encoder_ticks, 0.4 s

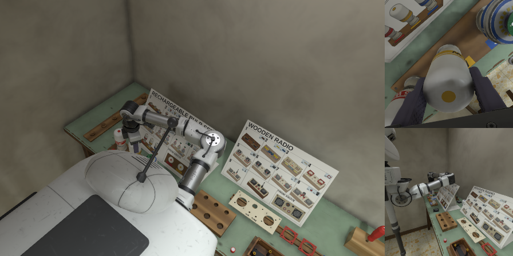R joints -1 104 -87 107 -76 89 139, 509 396 125, 0 0 -100, -50 -86 0, 53. Torso joints 627. Base. Camera -36 -275 1199, 56 37 -74, 62 -78 7
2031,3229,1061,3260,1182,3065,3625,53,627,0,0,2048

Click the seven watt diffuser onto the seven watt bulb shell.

2031,3231,1064,3257,1185,3068,3618,64,628,0,0,2048
